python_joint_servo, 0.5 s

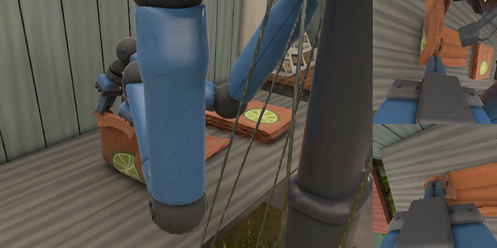R joints -24 21 97 -1 -89 27, 600 16 222, 45 19 -88, 0 -98 -21, 7. L joints -28 -12 136 3 -86 35, 413 28 236, 51 -33 -79, 0 -92 39, 6. Torso joints 766. Base. Camera -299 577 652, 62 -66 -42, -72 -69 0
right.servo_j([-0.423, 0.360, 1.690, -0.010, -1.546, 0.473])
right.gripper.move(0.007)
left.servo_j([-0.482, -0.207, 2.367, 0.058, -1.506, 0.610])
left.gripper.move(0.006)
torso.move(0.766)
base.move(0.000, 0.000, 0.000)

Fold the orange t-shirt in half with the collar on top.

right.servo_j([-0.307, 0.363, 1.802, 0.092, -1.668, 0.394])
right.gripper.move(0.006)
left.servo_j([-0.599, -0.097, 2.378, 0.030, -1.602, 0.734])
